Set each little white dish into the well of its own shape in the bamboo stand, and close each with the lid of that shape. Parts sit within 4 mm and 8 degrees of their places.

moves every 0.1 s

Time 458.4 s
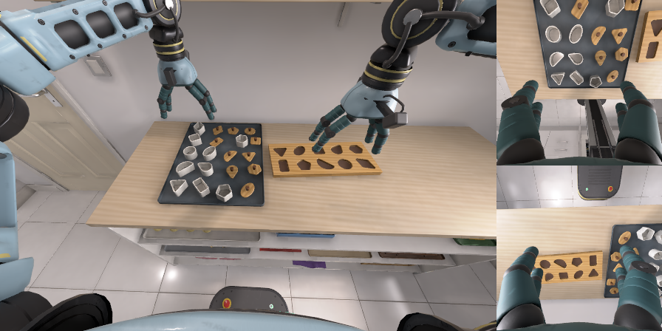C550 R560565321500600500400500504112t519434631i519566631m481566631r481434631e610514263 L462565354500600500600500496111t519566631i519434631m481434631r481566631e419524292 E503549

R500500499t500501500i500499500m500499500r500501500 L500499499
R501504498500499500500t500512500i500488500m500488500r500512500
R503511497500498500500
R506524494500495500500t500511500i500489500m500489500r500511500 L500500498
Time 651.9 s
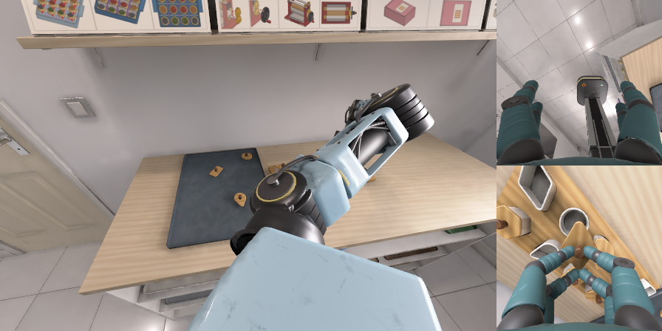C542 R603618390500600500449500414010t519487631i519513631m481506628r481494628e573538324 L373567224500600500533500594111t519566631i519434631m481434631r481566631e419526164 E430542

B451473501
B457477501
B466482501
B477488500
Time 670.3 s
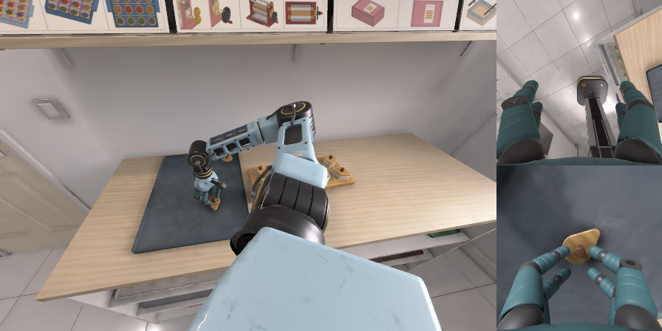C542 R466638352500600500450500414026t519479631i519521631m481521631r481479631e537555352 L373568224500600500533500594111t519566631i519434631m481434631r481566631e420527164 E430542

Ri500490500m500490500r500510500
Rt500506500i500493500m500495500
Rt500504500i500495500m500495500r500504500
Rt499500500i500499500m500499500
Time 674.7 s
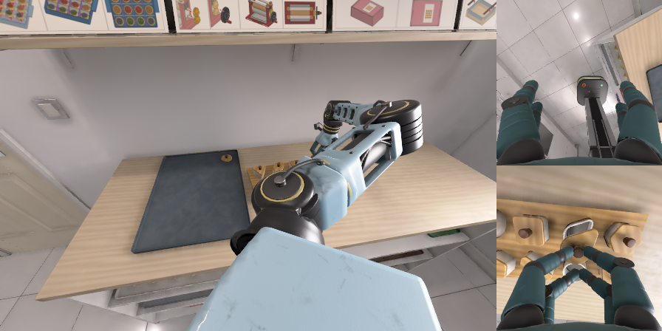C542 R586621397500600500595500532010t519486630i519512631m481506628r481494628e575544323 L373568224500600500533500594111t519566631i519434631m481434631r481566631e419527165 E430542

R496516510i499484493e494514511
R498515505
R500512501
R501509499
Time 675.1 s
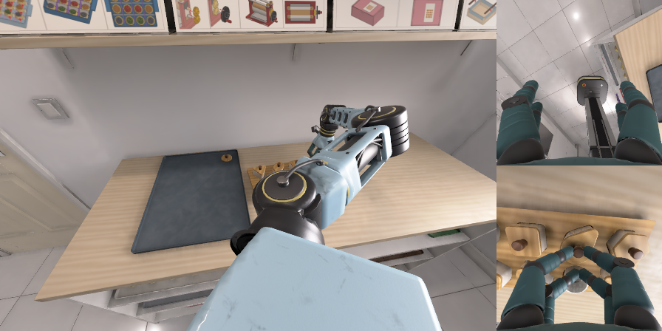C542 R585626399500600500595500531010t519486630i519512631m481506628r481494628e574547326 L373568224500600500533500594111t519566631i519434631m481434631r481566631e419527164 E430542

R501508498
R500506499501500500500
R500505499
hold
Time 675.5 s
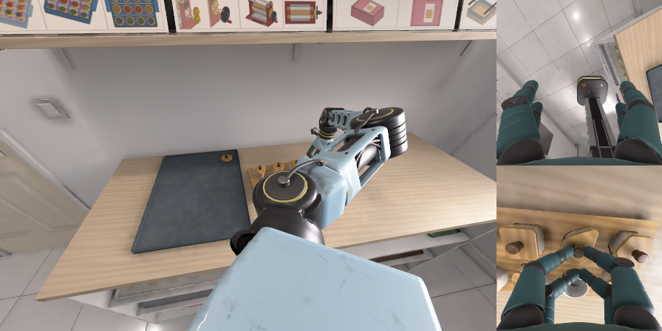C542 R585628399500600501595500531010t519486630i519512631m481506628r481494628e574548327 L373568224500600500533500594111t519566631i519434631m481434631r481566631e419527165 E430542

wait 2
Rt500505498i499492497m500496498r500504498
Rt499500500i500499500m500501500r500501500
Rt500498500i500502500m500502500r500498500
Rt500496500i500504500m500504500r500496500
Rt500494500i500507500m500508501r500491501
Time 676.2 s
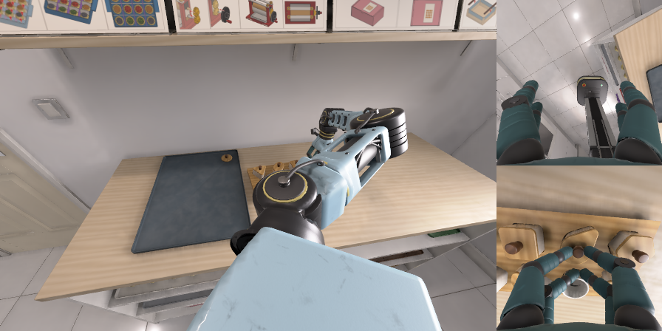C542 R585628399500600501595499531015t518483630i519514631m481508629r481492628e574549327 L373568224500600500533500594111t519566631i519434631m481434631r481566631e419527165 E430542

Rt500494501i500507500m500510502r500490502
Rt500498501i500505500m500509502r500491502
Ri500502500m500506501r500494501
R501495499m500504501r500496501
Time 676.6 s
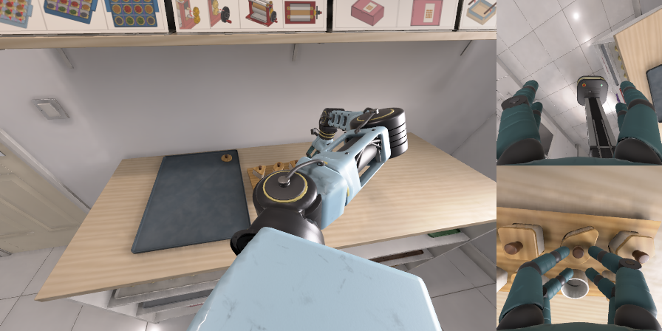C542 R585628399500600501595499531025t518479631i519521631m481518630r481482630e574549327 L373568224500600500533500594111t519566631i519434631m481434631r481566631e419527165 E430542

R500488499
R494482500
R481478502500501500500
R465481504m500501500r500499500
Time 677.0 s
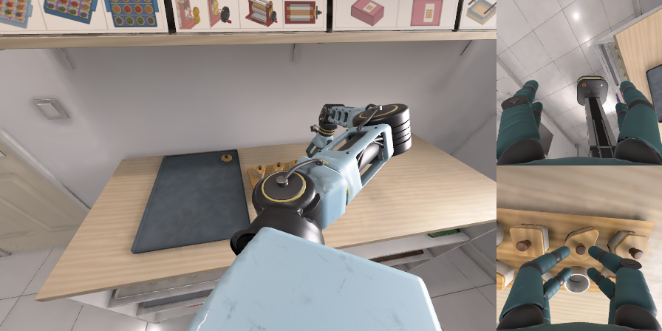C542 R583624399500600501595499531025t518480631i519521631m481520631r481480631e574546326 L373568224500600500533500594111t519566631i519434631m481434631r481566631e419527165 E430542

R449487507500502500500
R438493509e489493512
R432497510499502501500e485496516
R431499509499502501500e484501518
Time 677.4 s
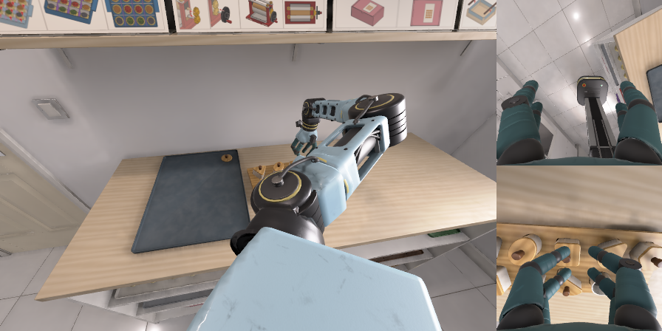C542 R564620403501600501596499529025t518480631i519521631m481521631r481480631e571542329 L373568224500600500533500594111t519566631i519434631m481434631r481566631e419527165 E430542

R431499509500503501500
R431499509
R431499510500502501500
R430499509500502501500
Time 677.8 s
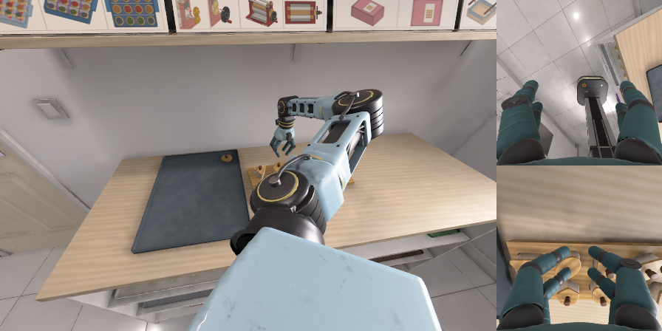C542 R540620406501600500596499526025t518480631i519521631m481521631r481480631e564543336 L373568224500600500533500594111t519566631i519434631m481434631r481566631e419527164 E430542

R430499510500503501500
R430500509
R431500510500502501500
R431500509500502501500
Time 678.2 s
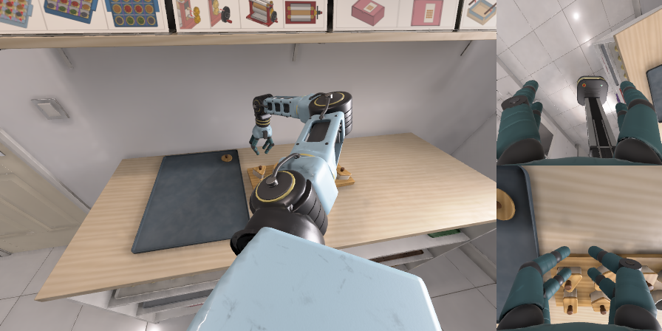C542 R516620410500600500597500524025t518480631i519521631m481521631r481480631e553547345 L373568224500600500533500594111t519566631i519434631m481434631r481566631e420527164 E430542

R431499509501503500500
R431501509501503500500
R431505509
R436511509501502501500
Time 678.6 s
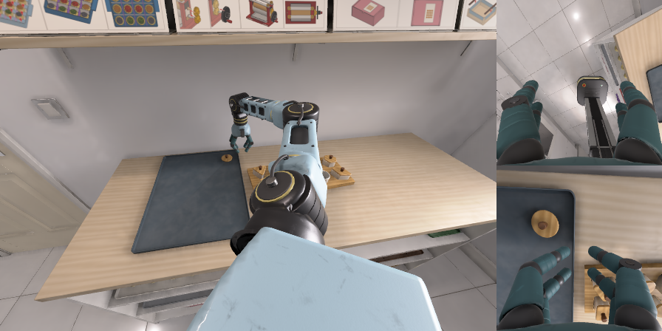C542 R493621413500600500598500521025t518480631i519521631m481521631r481480631e537556351 L373568224500600500533500594111t519566631i519434631m481434631r481566631e420526164 E430542

R443519507
R456522505501501500500
R471521503501501500500
R485515501
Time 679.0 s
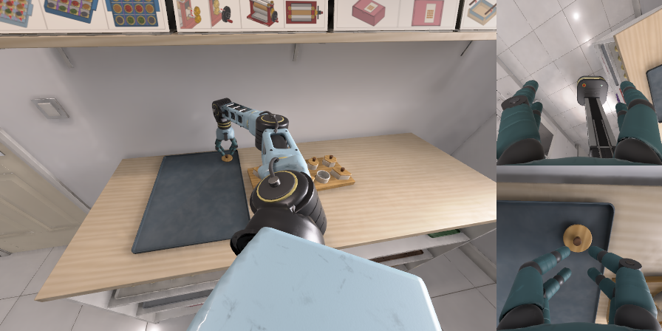C542 R476628415500600499598500519025t518480631i519521631m481521631r481480631e520565353 L373568223500600500533500594111t519566631i519434631m481434631r481566631e420526164 E430542

R495508500
hold
hold
hold
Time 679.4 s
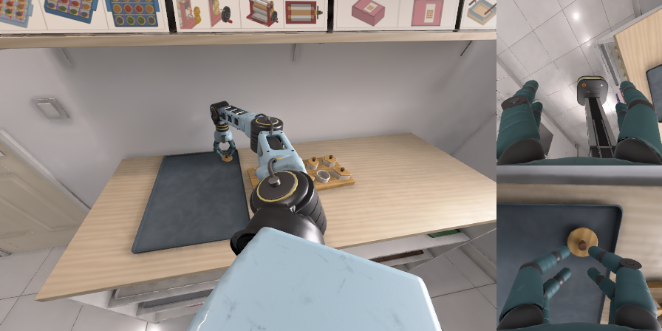C542 R474630416500600500598500519025t518480631i519521631m481521631r481480631e518566353 L373567224500600500533500594111t519566631i519434631m481434631r481566631e420526164 E430542

hold
R504504498
R507509498
R507514498
R505516498
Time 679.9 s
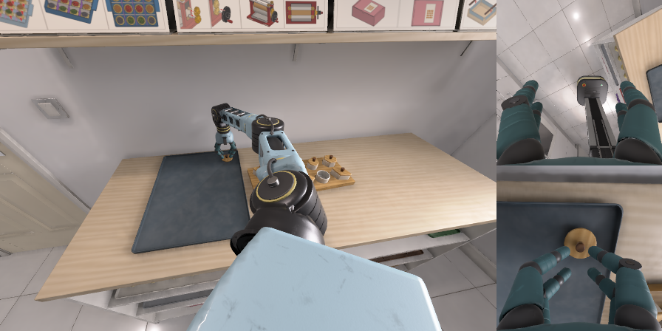C542 R476633416500600500598500519025t518480631i519521631m481521631r481480631e519566353 L373568224500600500533500594111t519566631i519434631m481434631r481566631e420526164 E430542

R502514498
R501511498
hold
hold
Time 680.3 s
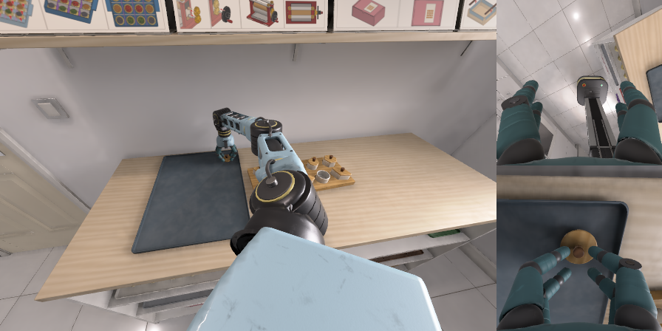C542 R476637416500600500598500519025t518480631i519521631m481521631r481480631e518568352 L373568224500600500533500594111t519566631i519434631m481434631r481566631e420526164 E430542

hold
hold
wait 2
Re498497500
R501499497
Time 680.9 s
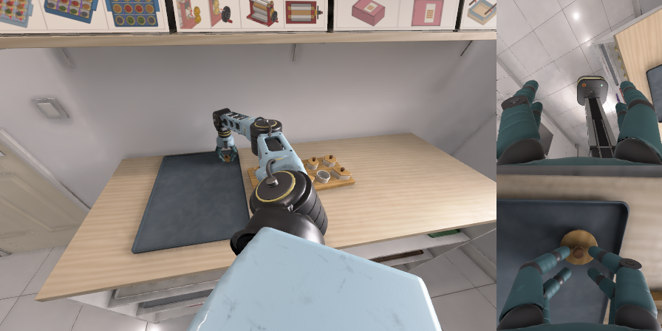C542 R476637416500600500598500519025t518480631i519521631m481521631r481480631e518568352 L373567224500600500533500594111t519566631i519434631m481434631r481566631e420526164 E430542

hold
R501498498
hold
hold
hold
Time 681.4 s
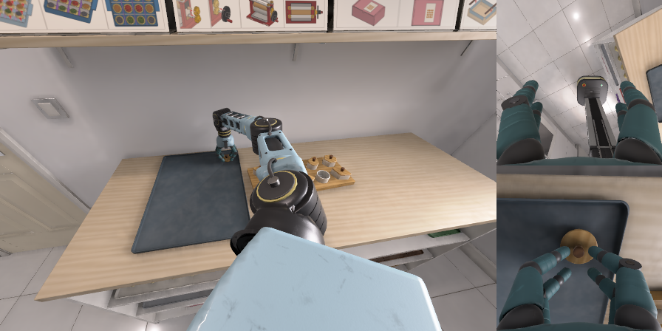C542 R476637416500600500598500519025t518480631i519521631m481521631r481480631e518567353 L373567224500600500533500594111t519566631i519434631m481434631r481566631e420526164 E430542

Rt500506500i500490500m500490500r500510500
hold
Rt500506500i500495500m500495500r500505500
Rt500506500i500496500m500496500r500504500
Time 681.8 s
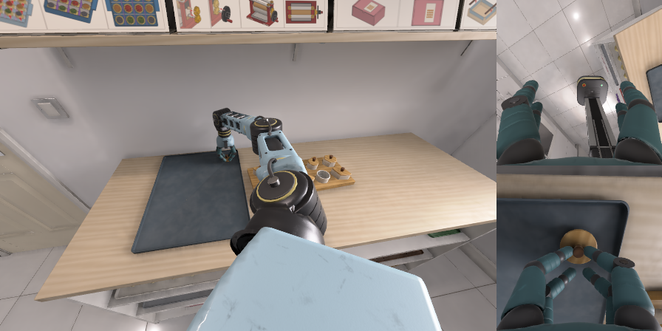C542 R476637416500600500598500519013t518485632i519514631m481513631r481487631e518567353 L373567224500600500533500594111t519566631i519434631m481434631r481566631e420526164 E430542

Rt500504498i500494498m500496498r500504498
Rt500507497i500487495m500489496r500510496
Rt500510495i500482491m500486493r500514493
Ri500483492
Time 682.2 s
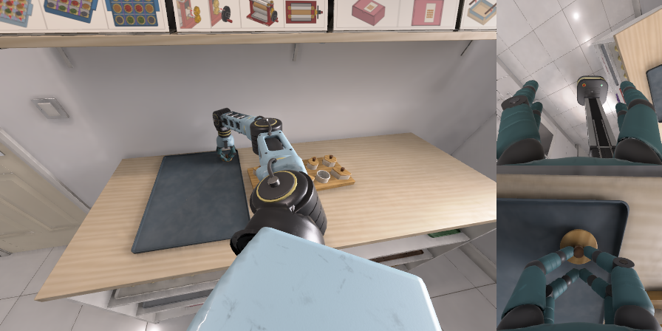C542 R476637416500600500598500519010t518486631i519512631m481506628r481494628e518567353 L373567224500600500533500594111t519566631i519434631m481434631r481566631e420526164 E430542

R501495498t500511496i500482493m500490496r500510496
R501487498i500483493m500491496
R501474498
R501461498
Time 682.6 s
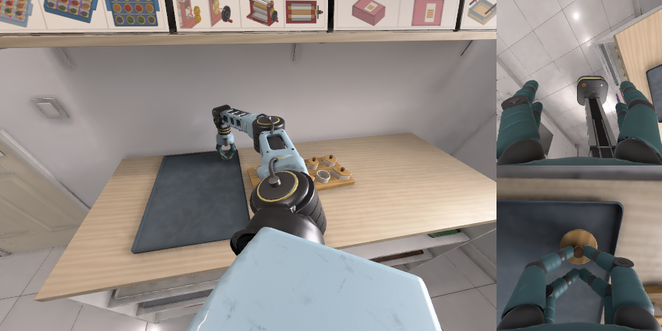C542 R476632415500600500598500519010t518487631i519512631m481506629r481494629e520565353 L373567223500600500533500594111t519566631i519434631m481434631r481566631e420526164 E430542

R504456497500502500500
R512460495500506500500
R526469490500513500500
R543479485500521500500
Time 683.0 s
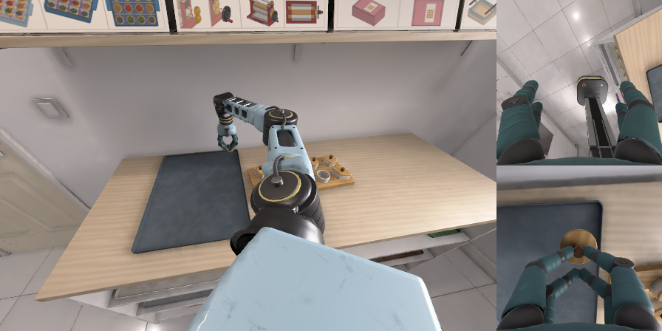C542 R481620414500600501600500510010t518487631i519512631m481506629r481494629e527560353 L373567224500600500533500594111t519566631i519434631m481434631r481566631e420526164 E430542

R556487480499528500500
R564493478499532500500
R566497476499534500500
R566498476499534500500
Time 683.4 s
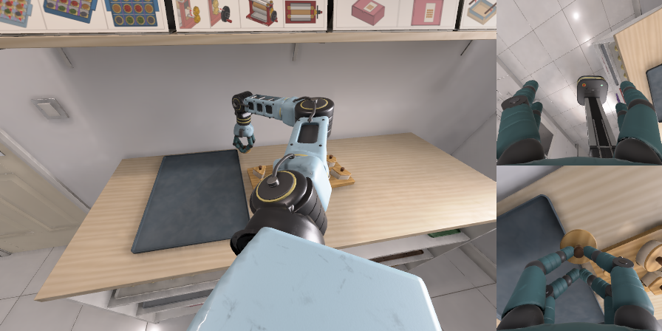C542 R502618407500600501596500474010t518487631i519512631m481506629r481494629e546551348 L373567224500600500533500594111t519566631i519434631m481434631r481566631e420526164 E430542

R566499476499534500500e545474472
R567499477499534500500e540477471
R567499477499534501500e537482470
R567500477499534501500
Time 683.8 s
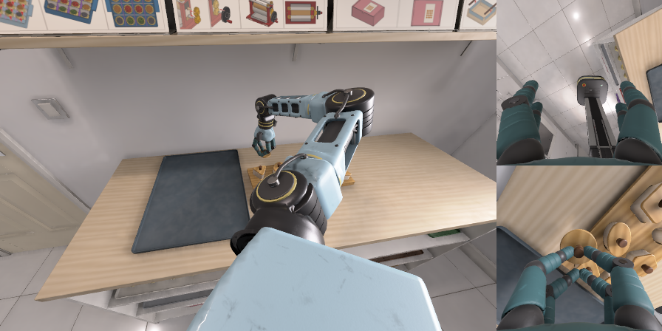C542 R521618401500600501582501442010t518487631i519512631m481506629r481494629e562543338 L373568224500600500533500594111t519566631i519434631m481434631r481566631e420527164 E430542

R567500477499534501500
R567500477499534500500
R566499477499534500500e523488468
R566499477499534500500e521490468
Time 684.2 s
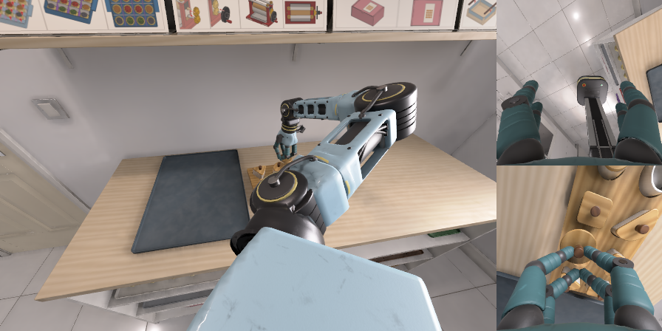C542 R546618393499600501548501413010t518487631i519512631m481506629r481494629e571537327 L373568224500600500533500594111t519566631i519434631m481434631r481566631e419527165 E430542

R566499477499534500500e519492469
R566499477499534500500e516493471
R563499478499532499500e513495474
R558500479499530499500
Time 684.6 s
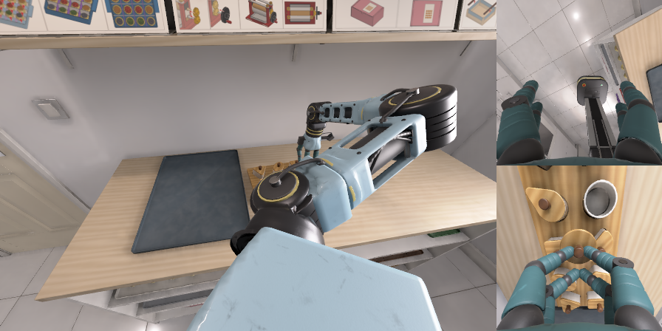C542 R568618386499600500511500401010t518487631i519512631m481506629r481494629e577535316 L373568224500600500533500594111t519566631i519434631m481434631r481566631e419527165 E430542

R548501483500525499500t500510496i500482491
R535503487500518500500
R521503492500511500500
R511502496
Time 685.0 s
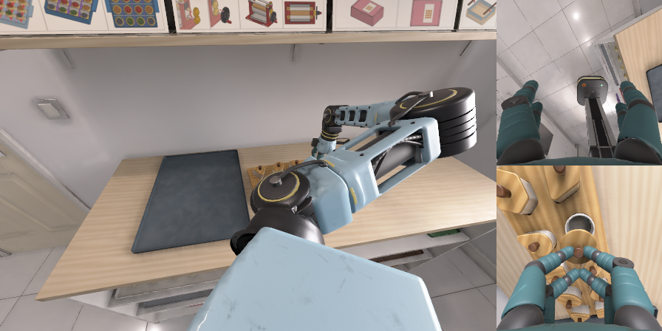C542 R579619382499600500491500400010t518486631i519512631m481506629r481494629e580535312 L373568224500600500533500594111t519566631i519434631m481434631r481566631e419527165 E430542

R504500498
R501499499500500499500
hold
hold
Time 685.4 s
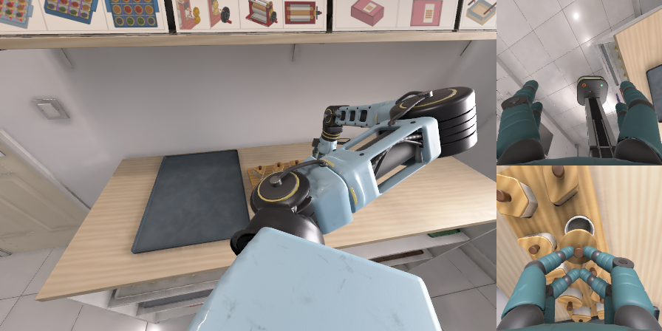C542 R580619382500600500490500401010t518486631i519512631m481506629r481494629e580534312 L373568224500600500533500594111t519566631i519434631m481434631r481566631e419527165 E430542

hold
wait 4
R506504498
R512508497500500501500
R514513496
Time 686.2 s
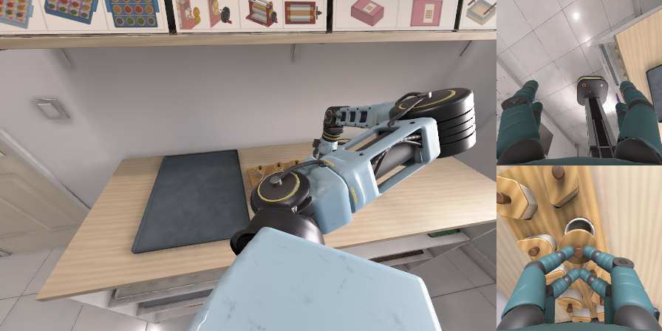C542 R581620382500600500490500400010t518486631i519512631m481506629r481494629e580535312 L373568224500600500533500594111t519566631i519434631m481434631r481566631e419527165 E430542

R511515496
R507514497
R503512498
R502510499
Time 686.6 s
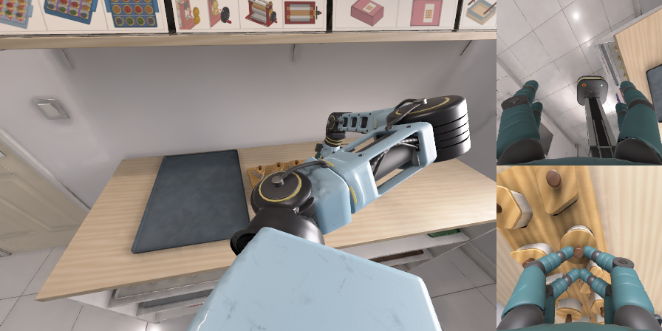C542 R584625381499600500490500400010t518486631i519512631m481506629r481494629e580538312 L373568224500600500533500594111t519566631i519434631m481434631r481566631e419527165 E430542

R501508499
R501506499
R500505499
hold
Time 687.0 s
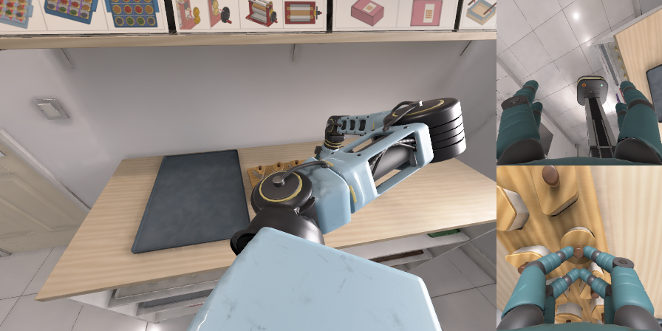C542 R584628382499600500490500400010t518486631i519512631m481506629r481494629e580539313 L373568224500600500533500594111t519566631i519434631m481434631r481566631e419527165 E430542

hold
hold
R501501499
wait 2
Rt500505498i500491497m500495498r500505498
Rt501500500i500500501m500499500r500499500
Rt500498500i500502500m500502500r500498500
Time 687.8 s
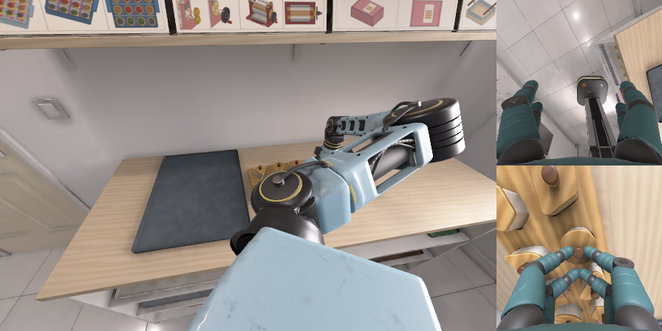C542 R584628382500600500490500400012t519485631i519513632m481506629r481493629e580539314 L373568224500600500533500594111t519566631i519434631m481434631r481566631e419527165 E430542

Rt500496500i500504500m500504500r500496500
Rt500491500i500509499m500512501r500489501
Ri500510499m500513501r500488501
R500499498t500496500i500506500m500511502r500489502
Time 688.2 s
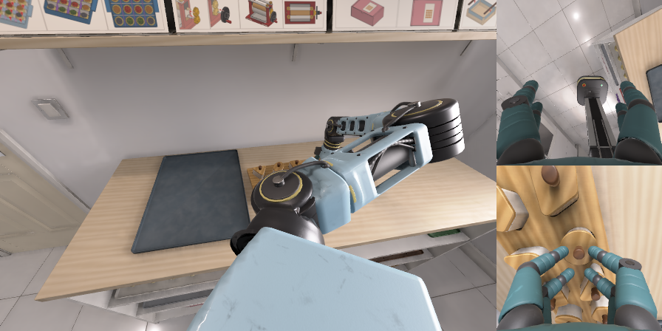C542 R584629382499600500490500400026t519478631i519520631m481515630r481485630e580539313 L373568224500600500533500594111t519566631i519434631m481434631r481566631e419527165 E430542

hold
R500494498m500504501r500496501
R501487499
R501473499e501491492
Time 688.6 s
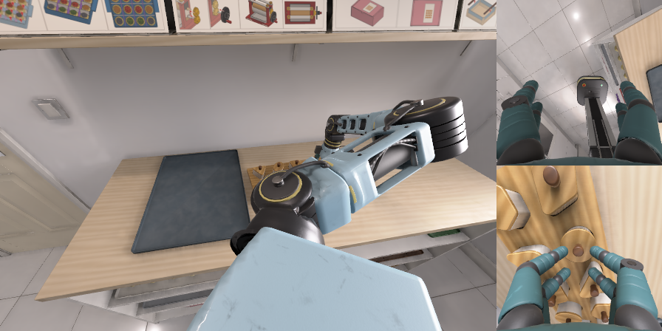C542 R584626381499600500490500400030t519477631i519523631m481522631r481478631e580538313 L373568224500600500533500594111t519566631i519434631m481434631r481566631e419527165 E430542

R501457499e498482490
R502444497e482454497
R503437495499499501500e456427511
R506440493e436420522
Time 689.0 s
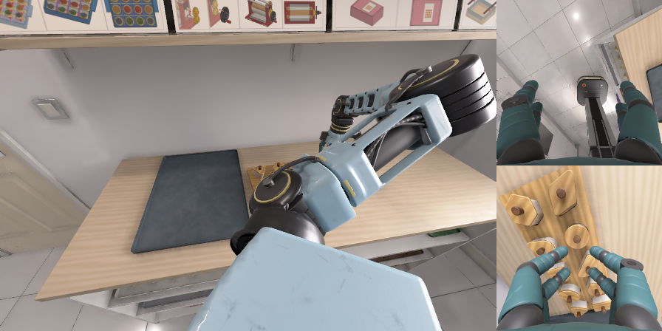C542 R584608380499600499491499400030t519477631i519523631m481522631r481478631e575525312 L373567224500600500533500594111t519566631i519434631m481434631r481566631e419527165 E430542

R511448492500500500500e432436525
R519463489e445460520
R527478484e466480512
R529489482501501500500e484491505
